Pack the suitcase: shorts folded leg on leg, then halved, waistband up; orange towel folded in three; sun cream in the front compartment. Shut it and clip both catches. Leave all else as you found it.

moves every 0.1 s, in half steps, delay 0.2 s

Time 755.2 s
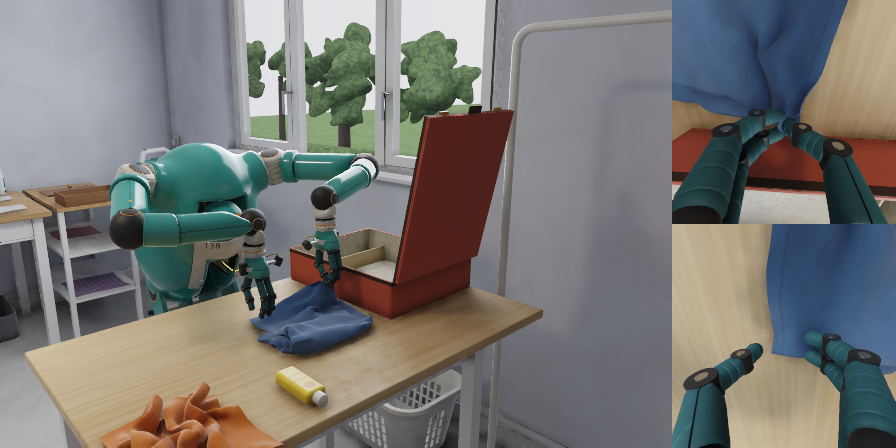C515 R445653594502600497566496425045t500468645i512530647m488531647e378588561 L490641620503600497435504575000t500506645i512491646m488494647e521572689

Rt500501500
Rt500501500i500499500m500499500
R500500500
hold
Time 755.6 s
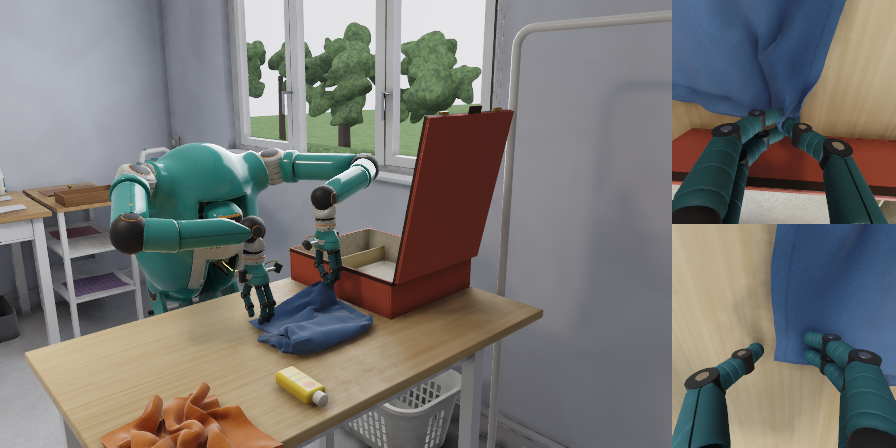C515 R444655594503600496566496425043t500469645i512529646m488530647e378589561 L490641620503600497435504575000t500506645i512491646m488494647e521572689

Rt500504500i500496500m500495500
Ri500495500
Rt500504500i500495500m500495500
Rt500504500i500495500m500495500
Rt500504500i500495500m500495500
Rt500504500i500495500m500495500
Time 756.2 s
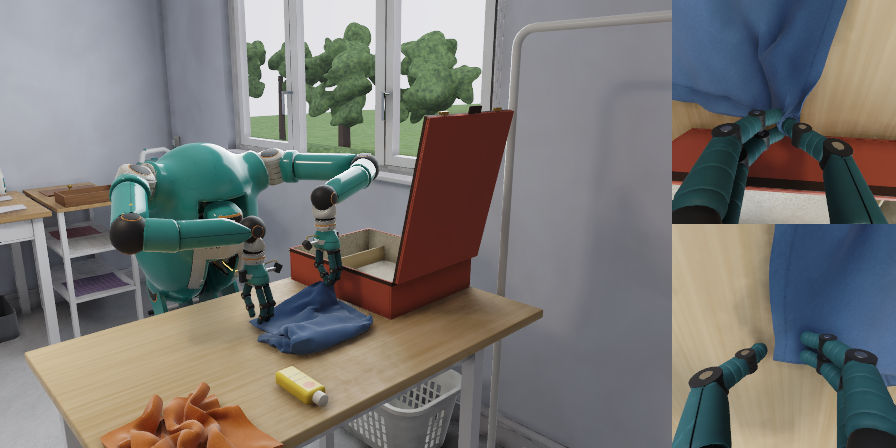C515 R444655594503600496566496425034t500474645i512525647m488525647e378589561 L490641620503600497435504575000t500506645i512491646m488494647e521572689

Rt500504500i500495500m500495500
Rt500504500i500495500m500495500
Rt500504500i500495500m500495500
R500502500t500504500i500495500m500494500
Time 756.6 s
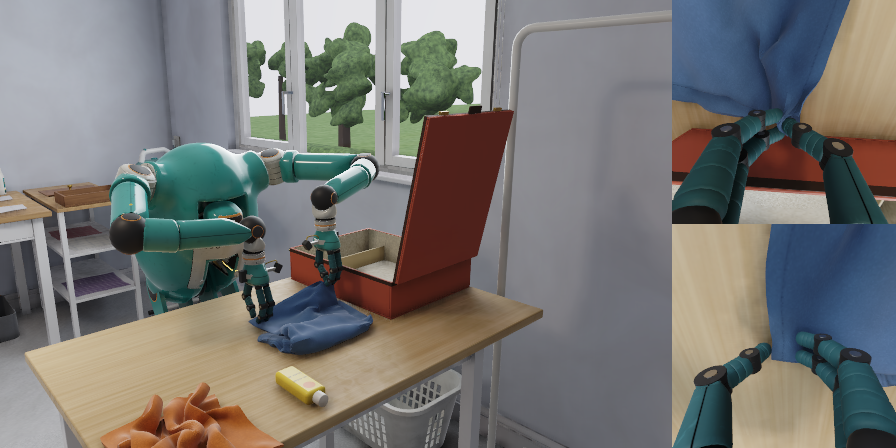C515 R444655594503600496566496425023t500479645i512520647m488519647e378589561 L490641620503600497435504575000t500506645i512491646m488494647e521572689

R500506500t500504501i500494500m500494500
Rt500504501i500494500m500494500
R499506502t500505500i500494500m500494500
R499506502t500506500i500494500m500494500
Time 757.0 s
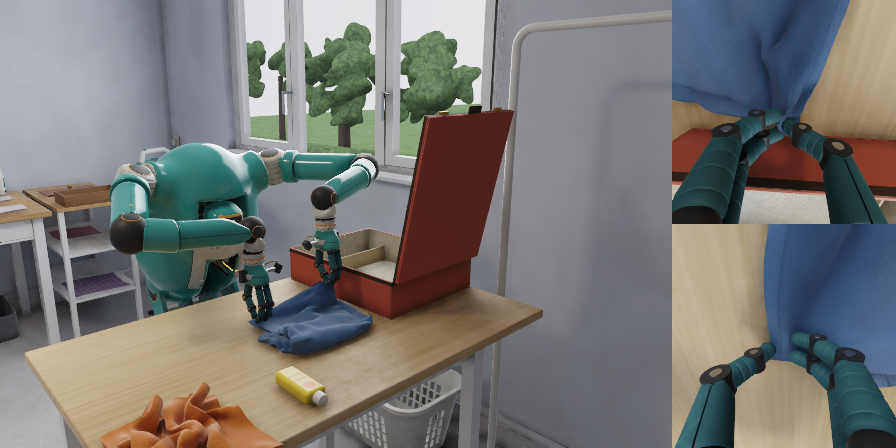C515 R445656594503600496566495425012t500484646i512514647m488512647e378590561 L490641620503600497435504575000t500506645i512491646m488494647e521572689

R499506502t500506500i500494500m500494500
Rt500506499i500494499m500494499
Rt500507499i500499499m500494499
Rt500503499i500498499m500497499
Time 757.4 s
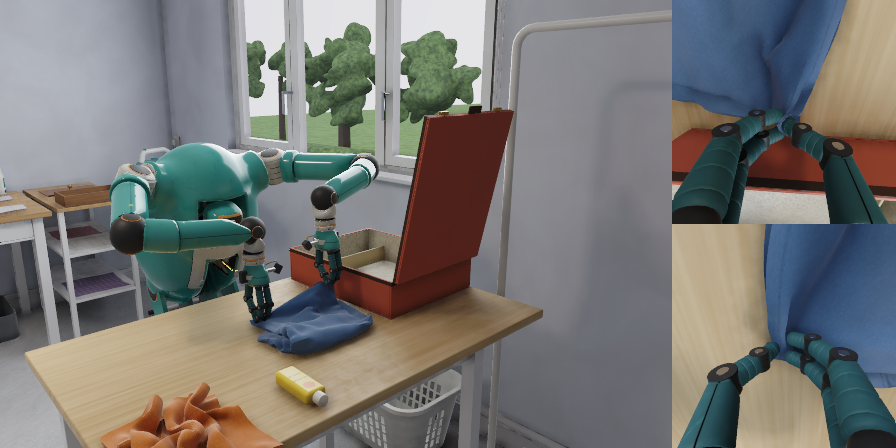C515 R444656594503600496566495425002t500488647i512510647m488505647e378590561 L490641620503600497435504575000t500506645i512491646m488494647e521572689

Rt500512494i500490496m500491496
Rt500522488i500482492m500483491
Rt500528482i500478488m500477487
Rt500527483i500481490
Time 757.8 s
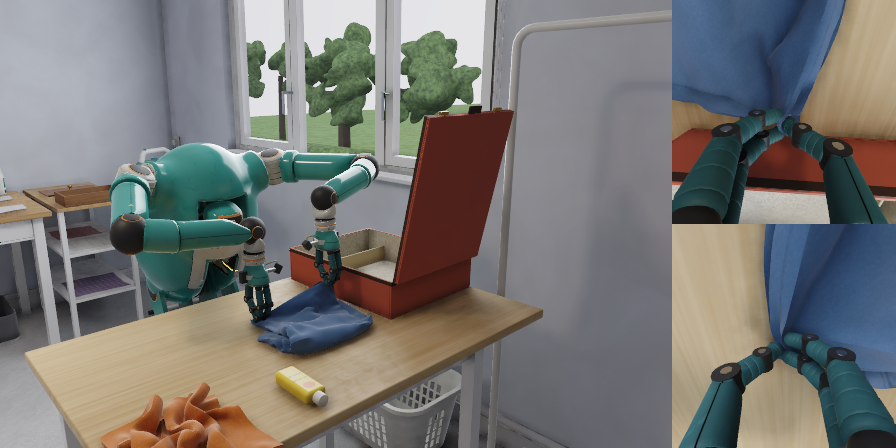C515 R445656594503600496566495425000t500492645i512504645m488504647e378590562 L490641620503600497435504575000t500506645i512491646m488494647e521572689

Rt500526484i500483491m500478488
hold
hold
hold
hold
hold
hold
hold
R497506500
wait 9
R501498498
R503488497
R507476495
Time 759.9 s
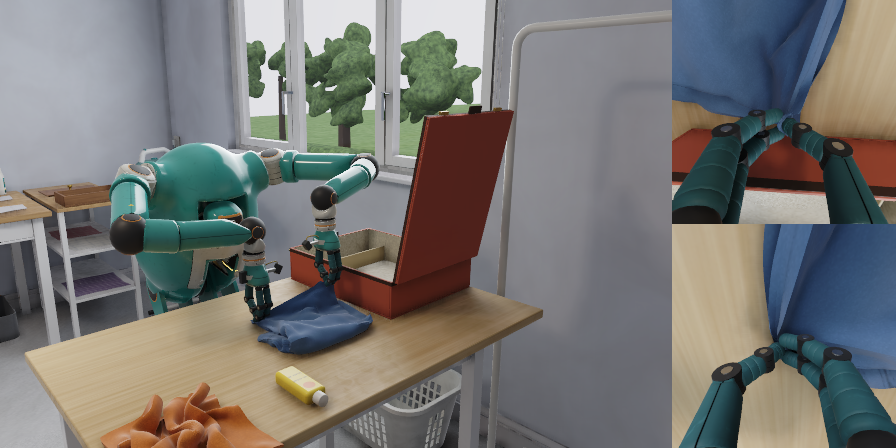C515 R445656594503600496566496425000t500493645i512503644m488504646e378590562 L490641620503600497435504575000t500506645i512491646m488494647e521572689

R511468491
R513468488
R515472486
R517476483
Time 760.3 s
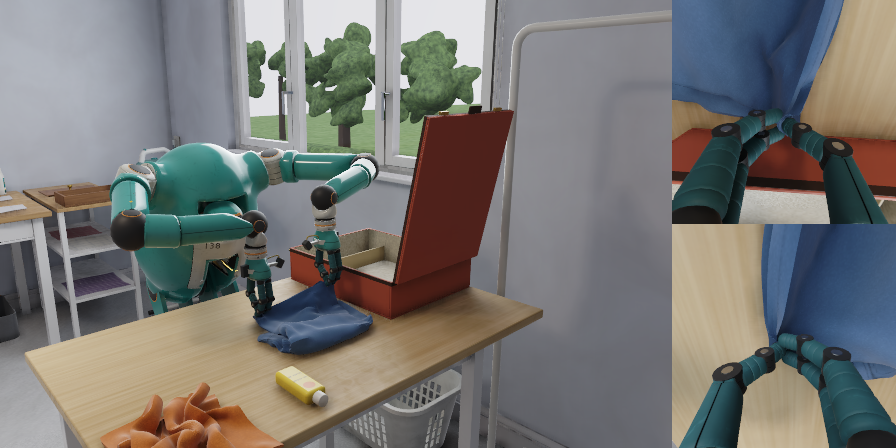C515 R447650593503600497566496425000t500494644i512502644m488504647e379586561 L490640620503600497434504575000t500506645i512491646m488494647e521572689

R520478480
R521480478
R522482477
R522486477
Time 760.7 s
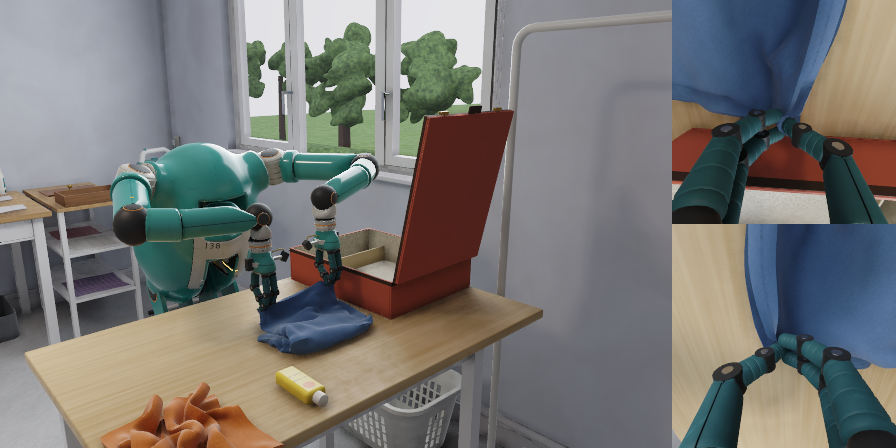C515 R451645588503600497566496425000t500494644i512502644m488504647e381583561 L490641620503600497434504575000t500506645i512491646m488494647e521572689

R519490477
R517494480
R512496486
R505498494
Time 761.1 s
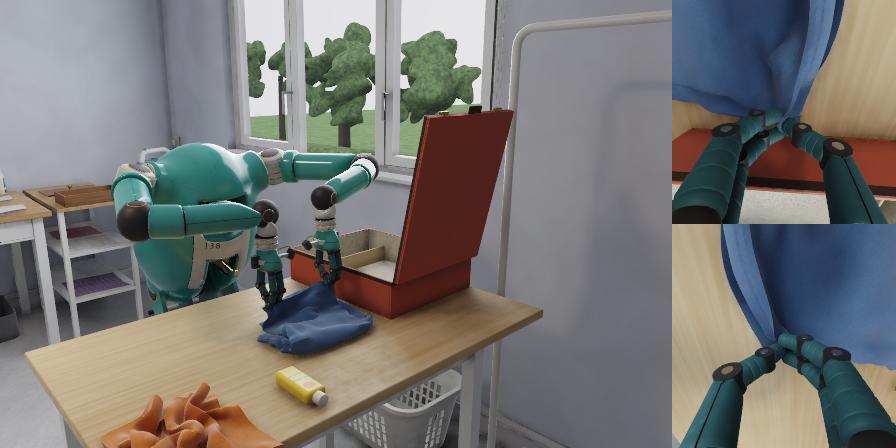C515 R455642584502600497566496425000t500494644i512502644m488504647e383582562 L490641620503600497434504575000t500506645i512491646m488494647e521572689

hold
hold
hold
hold
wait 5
